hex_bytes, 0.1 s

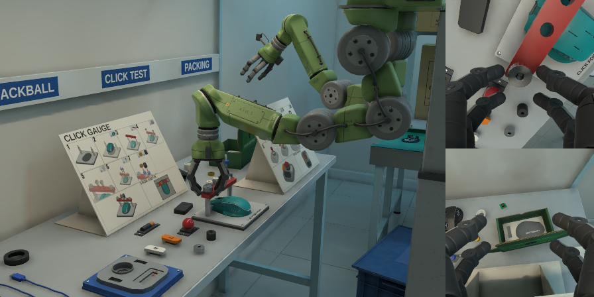R 116 198 1882, -57 74 35, 53 0 85, 74, tips 18 -45 146, 18 45 147, -18 45 147, -18 -45 147. L -38 461 1305, 0 100 0, 100 0 3, 35, tips 19 26 147, 18 -25 147, -18 -25 147, -18 25 146. Base. Camera 562, 0 25 97, 100 -1 0

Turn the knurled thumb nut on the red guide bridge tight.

80080080080080080068780080080080080080080080080080080080080482E8018027FF543B8B800800800800800800800800800800800800800800800
